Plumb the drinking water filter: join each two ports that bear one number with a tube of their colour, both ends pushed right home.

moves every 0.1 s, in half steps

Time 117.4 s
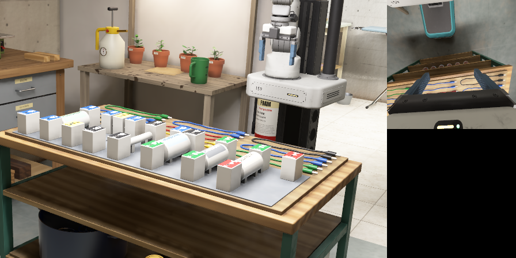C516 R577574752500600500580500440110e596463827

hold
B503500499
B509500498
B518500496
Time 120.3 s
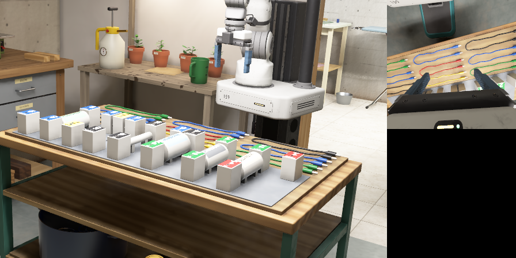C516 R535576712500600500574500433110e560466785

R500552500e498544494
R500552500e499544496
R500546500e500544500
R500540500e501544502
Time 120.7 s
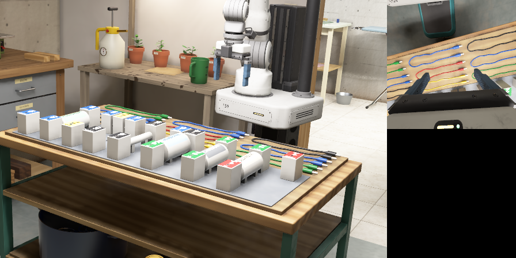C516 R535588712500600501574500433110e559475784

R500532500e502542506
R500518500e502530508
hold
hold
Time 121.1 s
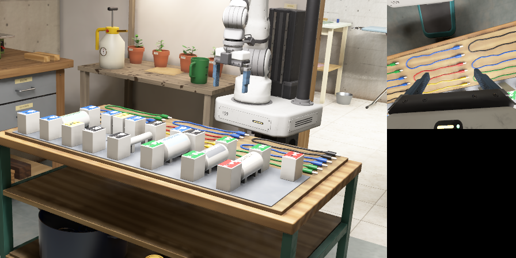C516 R535592712500600500574500433110e560482785

hold
hold
R500502500500498500460
R499504496499492498460
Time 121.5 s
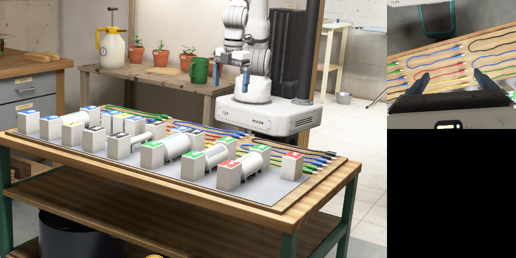C516 R535592712500600500574500433110e560481785

R499508490498484494460
R498512486496474493460
R497516482496468491460
R497516480494464491460
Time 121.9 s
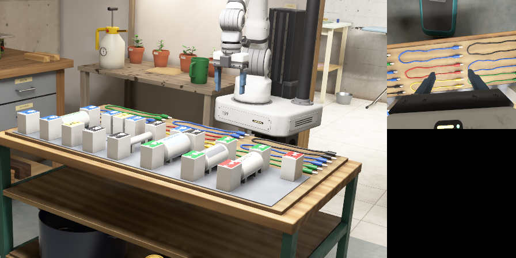C516 R535595709505600499585495447075e558482781

R497518480494462491460
R497518480492462492462
R495518481492464492500
R495518481490464492500
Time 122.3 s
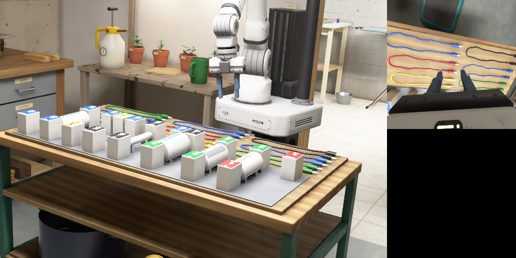C516 R534599705512599496595487473039e555484776

R497518482490464494500
R497518482490464494500
R497520482488462495500
R497520480486462495500
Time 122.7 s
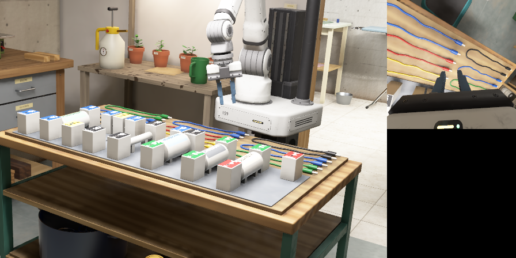C516 R533603701519598493598481501028e552485770

R497520482486464495500
R497518482486464495500
R495520483487464497500
R496520485485464498500
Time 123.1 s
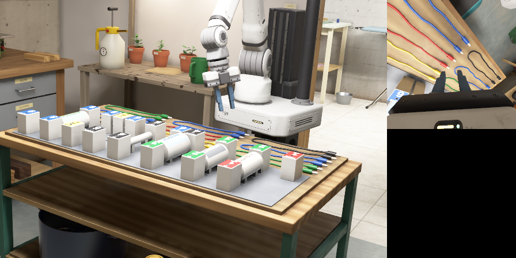C516 R533607697525596489594480529028e548488766

R498522486485464498500
R498522484483466498500
R498522484484466500500
R498522486484464500500
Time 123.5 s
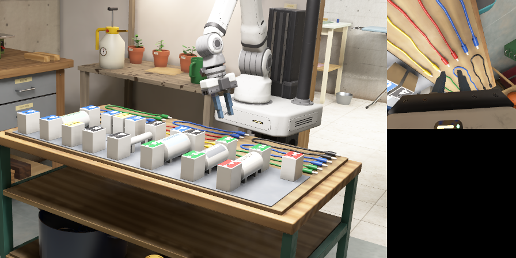C516 R532612694529594485582483554028e545490761

R499524488484464500500
R497524488482466503500
R497524490482466503500
R500526494484466502500
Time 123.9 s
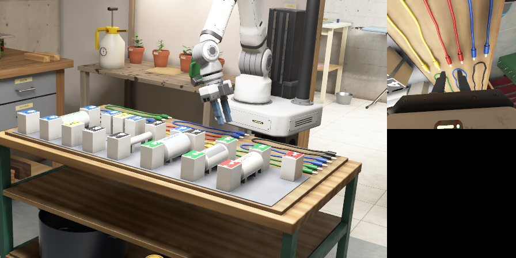C516 R532617691533593481566492575028e542493757

R501530496486472502500
R499530496490480503500
R499522498494490502500
R500514500
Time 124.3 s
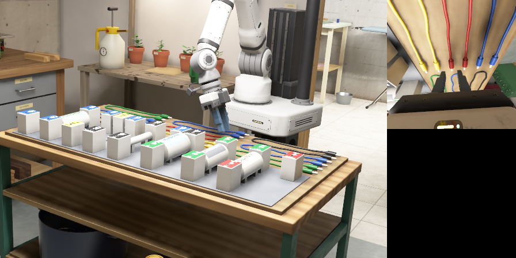C516 R532623690535591480553498585028e539496753

R501506502498498501500
hold
R500498500500500500500
hold
R500500500
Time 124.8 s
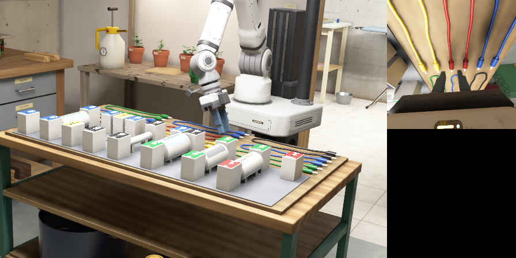C516 R532624690535591479552499585028e539496752

hold
R501508502500502500500
R501518502
R499532502500502500500
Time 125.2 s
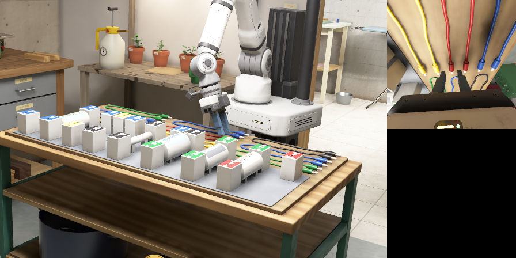C516 R532626691535591479553499585028e538497751

R499540502500502500500
R498532501
R500520500500502500500
R500508500
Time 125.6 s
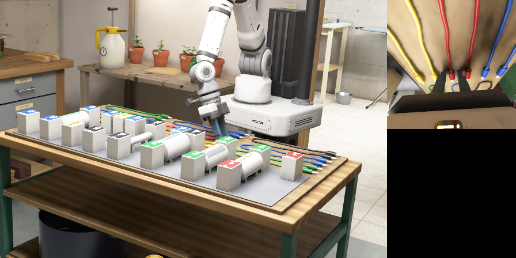C516 R532632691535591479554499584028e536500747

hold
hold
R500500500500500500472
hold
hold
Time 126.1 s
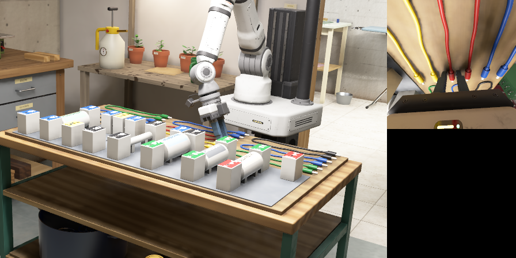C516 R532633691535591478554499584018e536500747

hold
hold
hold
R500498500
R500494500
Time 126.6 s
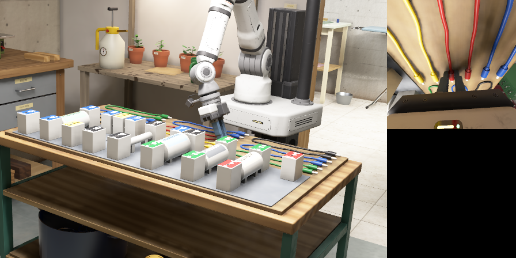C516 R532632691535591478554499584013e536500747

R502484499
R505460497501500504500
R513438495502500508500
R528422489504498514500
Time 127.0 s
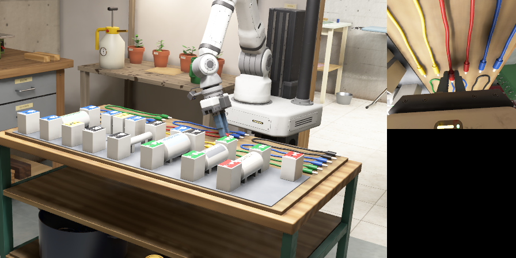C516 R533625690532592479555500584013e540496752

R542416481505496517500
R554416471508494523500
R562422467510492524500
R566430462513488527500
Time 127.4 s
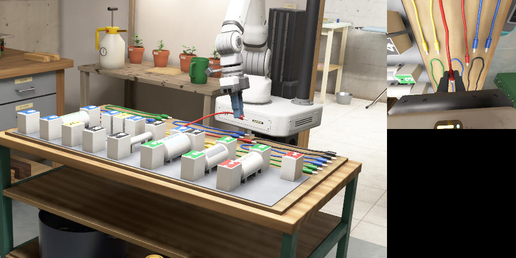C516 R544607685518597485550504586013e553489761

R565436458514486529500
R563442455514486529500
R560446453516484529500
R556452452516482531500
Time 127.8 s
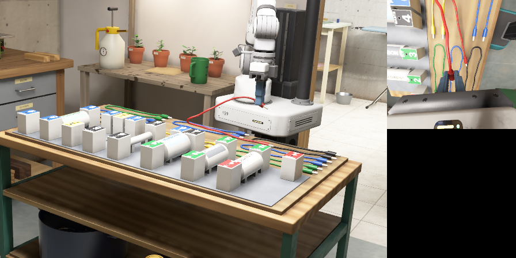C516 R557595676497600496539505592013e563489758

R553460449514482531500
R550466446512482530500
R545470443510480530500
R542474439511480532500
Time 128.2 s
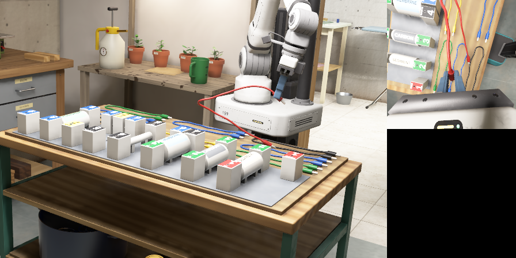C516 R568587664474597503525503597013e572495748

R540480438509480533500
R533488436506478531500
R528494433504478532500
R520502428504478532500
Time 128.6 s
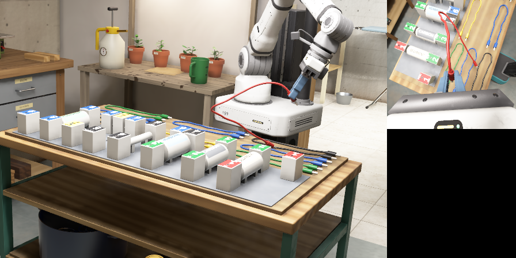C516 R576583650452587502509502600013e582506735

R516510428502478532500
R506516428500478533500
R501520432498480532500
R495528433498478532500
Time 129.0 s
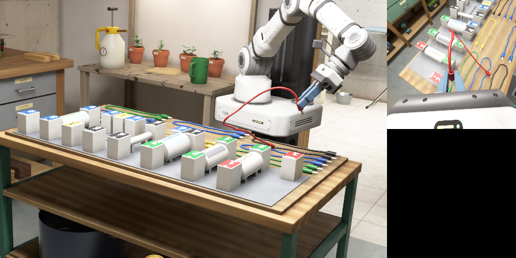C516 R578587635433574494493501600013e590520724

R490532437498478532500
R484536440496476532500
R481540445494476531500
R480544454494476531500
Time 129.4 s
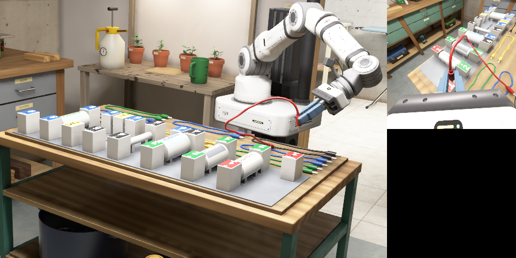C516 R575594622420556480476501597013e594532717

R482546461493476529500
R487544473495480522500
R493540483497486513500
R496530493498492507500
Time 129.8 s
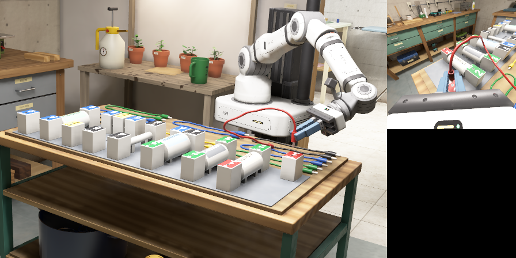C516 R572603616416543468464499593013e595538714

R498516499
hold
hold
R500500500
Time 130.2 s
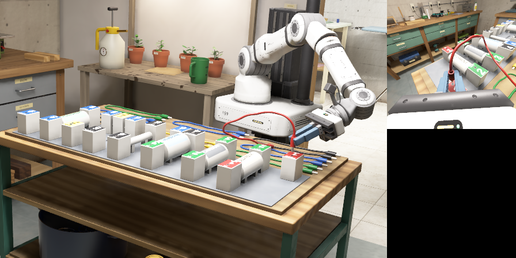C516 R572606615416541465462499592013e595539714

hold
hold
R502504501501500502500
R502508501
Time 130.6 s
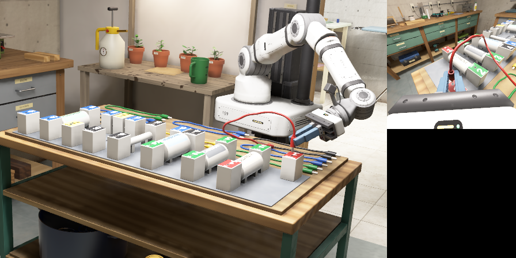C516 R572606615415541465462499592013e595539714

R502514501
R500518500
R500520500
R500522500
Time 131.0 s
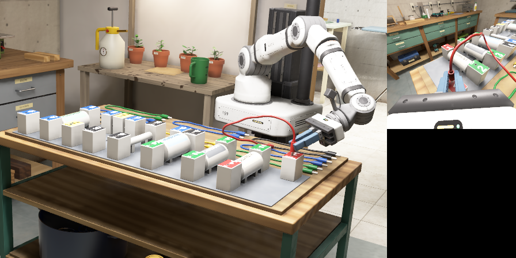C516 R572610615415540465462499592013e596541713

R500526500501500498500
R500536500505500495500
R500542500506500490500
R501548502505500488500
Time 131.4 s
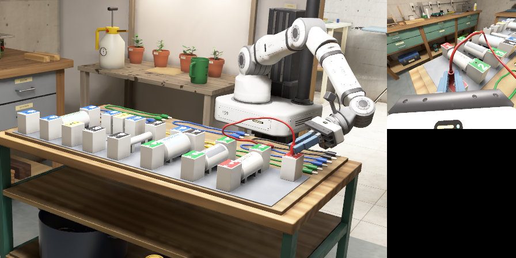C516 R572611616415540465462499592013e596543712

R500550500
R498542499
R498518499504500499500
R496494499501500504500
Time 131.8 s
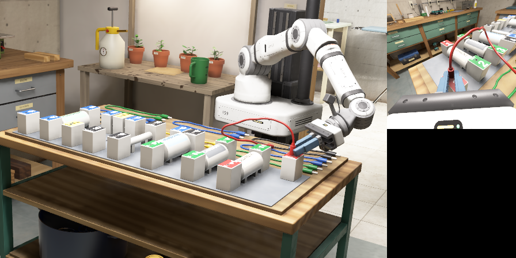C516 R573614616416541465462500592013e596543712

R496488499
R496488499501500502500
hold
hold
R496488499499500502515
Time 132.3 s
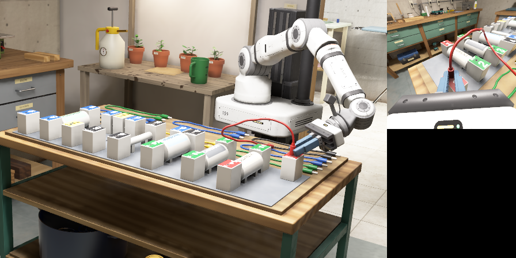C516 R573614616416541466462498592013e596543713

hold
hold
hold
hold
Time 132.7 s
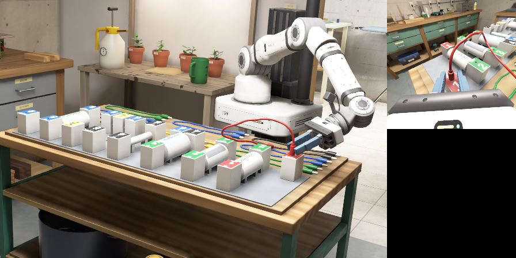C516 R572612616415541466462499592028e596542713

hold
R502498501
R509496504
R521490509
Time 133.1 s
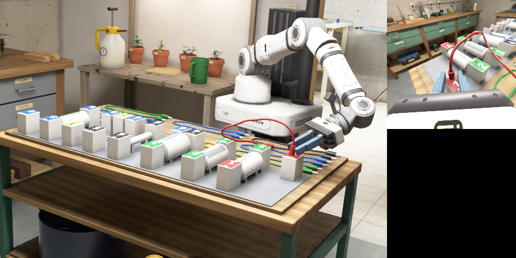C516 R573612616415540466462499592028e596542713

R538482517504498499500
R544478528511496495500
R540480535520494489500
R527484540525494485500
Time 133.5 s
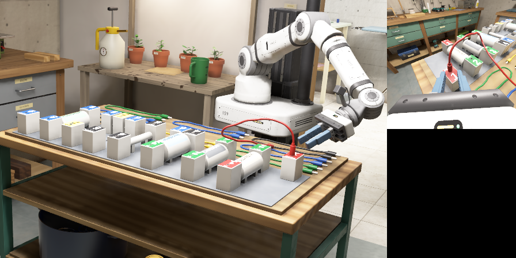C516 R581608621418546466459493591028e599536717

R514488544531492484500
R504492548533490483500
R497494552532492481500
R493496553532492479500
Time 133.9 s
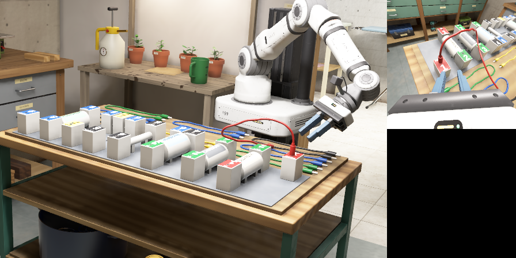C516 R583606631426562474452478585028e596525723

R491498554532492479500
R488500555529490478500
R486500555529490476500
R484500558526490474500
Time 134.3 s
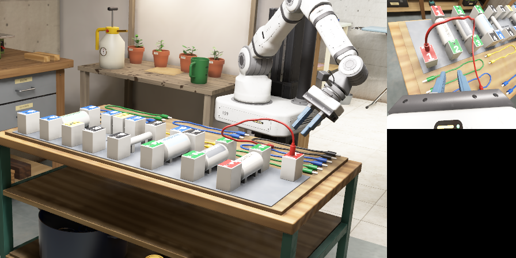C516 R581606641437576483443470576028e590514729

R484502558526490473500
R483504560524492473500
R483506560521492472500
R481508561521490470500
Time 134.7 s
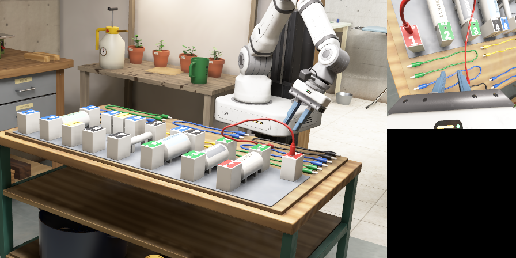C516 R577607654454589495432469566028e582506735

R479508561518490466500
R477512564516492465500
R477516564514492465500
R479524561512494466500
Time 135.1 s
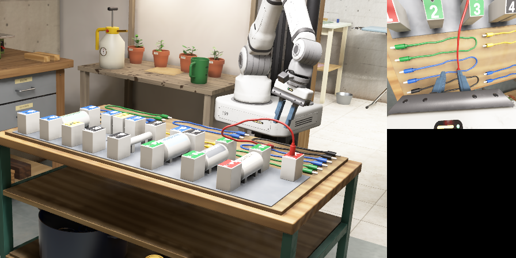C516 R572610669480598505420481557028e573499742

R480536557511496464500
R484544548508496467500
R490548532504496474500
R494540518502498485500
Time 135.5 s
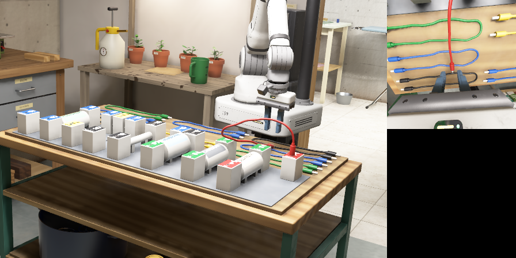C516 R568618679503599511416497554028e566498743

R498526507502500493500
R501512502501500498500
R500504500
hold
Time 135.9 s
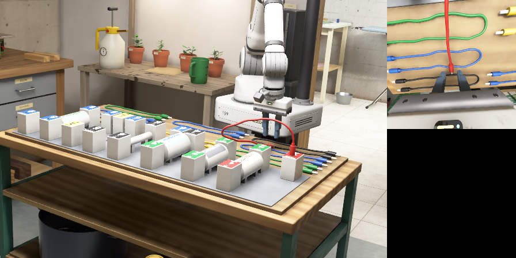C516 R568622680506599512415499553028e565499741

R500500500
hold
R500504500
R500512500
R502526499499500498500
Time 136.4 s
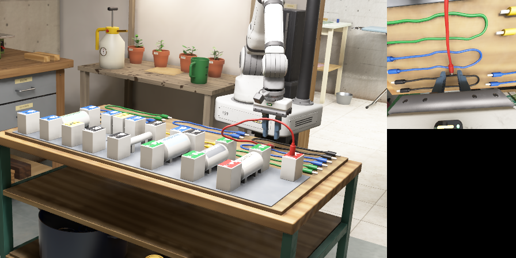C516 R568623680506599511415499553028e565500740

R502540499
R500542500
R500528500498502501500
R500514500
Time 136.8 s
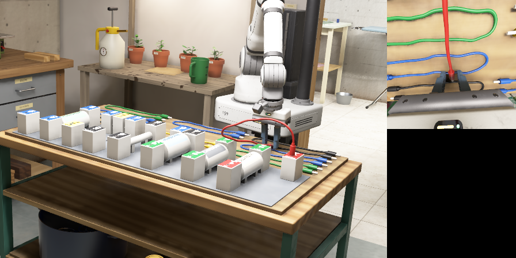C516 R568631680507599511416500554028e565503736

hold
hold
R500498500500500500472
hold
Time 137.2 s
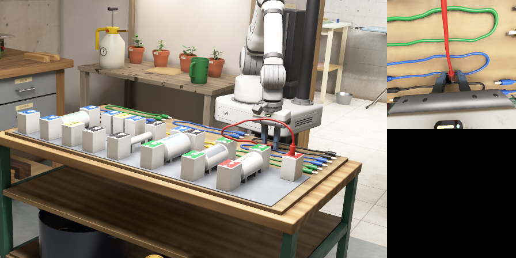C516 R568631680507599511416500554028e565503736

hold
hold
R500500500
hold
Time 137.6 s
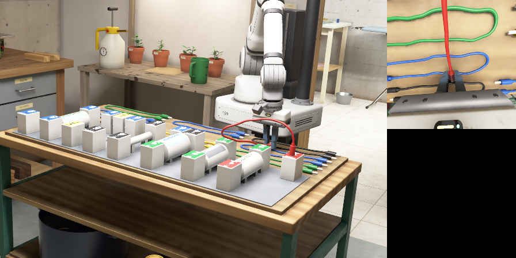C516 R568631680507599511416500554013e565503736

hold
R500494500
R500484500
R499466496494498502500
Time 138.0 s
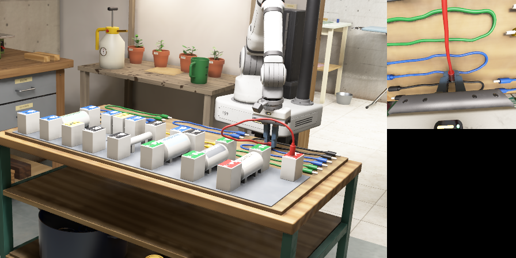C516 R568629680507599510416500554013e565503737

R496448491489494505500
R489440480482492509500
R484438469474490513500
R478442454469490514500
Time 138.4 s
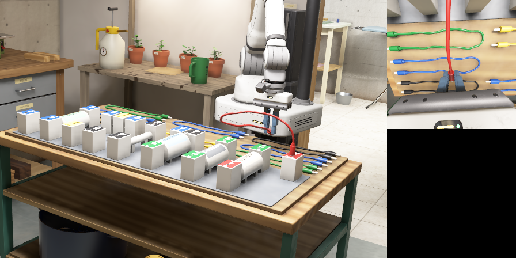C516 R565617674499600495412502548013e565496746

R472446441465490515500
R465454429464490514500
R461458421464490514500
R459462416465490515500
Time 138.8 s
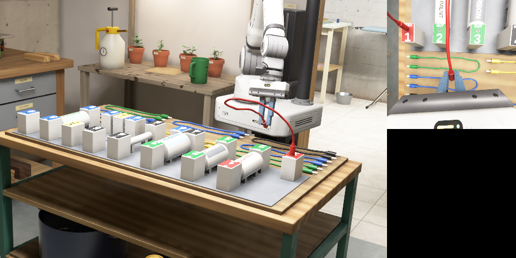C516 R558607659491595469409505541013e565493750

R458466412465490515500
R456470404464488514500
R453472401464488512500
R452476397464486512500
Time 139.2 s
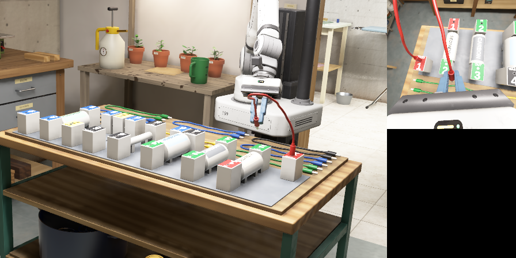C516 R550601641487584448406505533013e562496746

R451478393464484512500
R449484391466484511500
R449486391467482509500
R449490391467480509500
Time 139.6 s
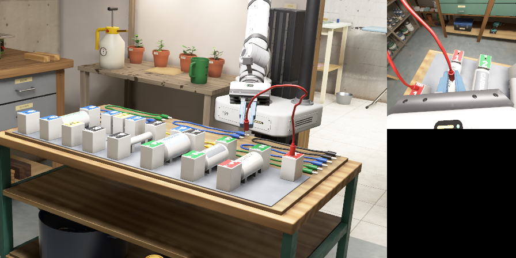C516 R539597616490566425402505518013e557503736

R449496391467478509500
R452508395469478506500
R457520406472478505500
R467532430479480506500
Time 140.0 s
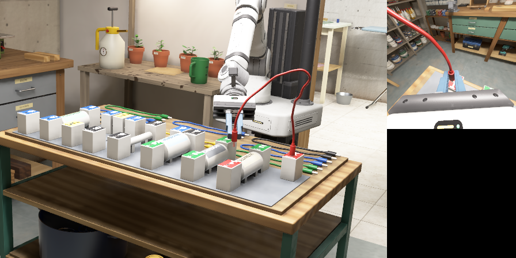C516 R530600595500549413400502501013e549518723

R478540454486486504500
R488532476492492502500
R496518493
R500506500
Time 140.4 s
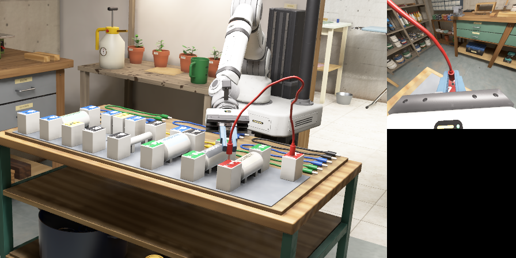C516 R528606590504544410400501495013e545527718

hold
hold
hold
hold
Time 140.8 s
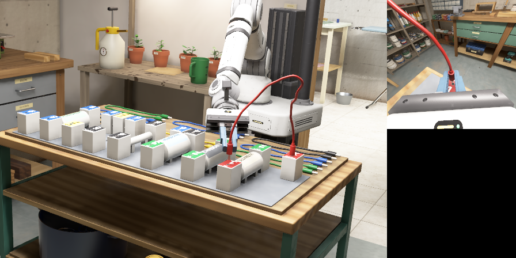C516 R528606590504544411400501495013e545527717

hold
hold
R498504501
R498510501501500502500
R500516500
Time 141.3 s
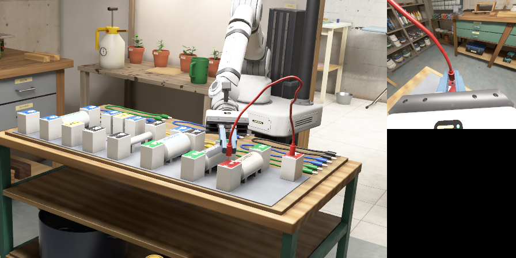C516 R528607590504545411400500495013e545528717

R500520500
R500522500
R500522500
R500528500504500499500
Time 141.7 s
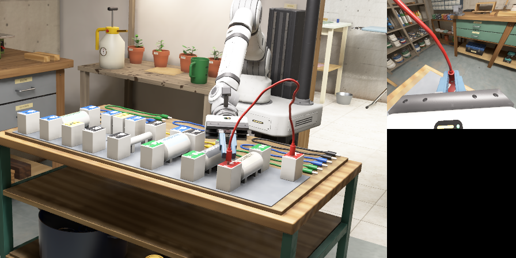C516 R528610590504544410400500495013e544530716

R500540500508500500500
R501552502513500501500
R501554502513500501500
R501556502515502500500
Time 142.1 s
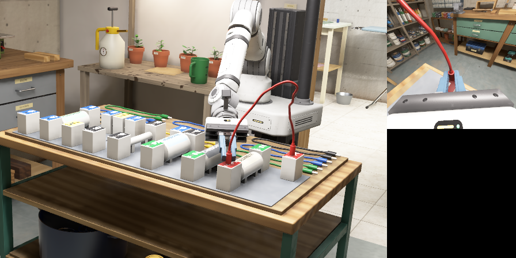C516 R528612590504545411400499495013e544532715

R501552502512502499500
R501530502506500498500
R501500502498500499500
R500494500
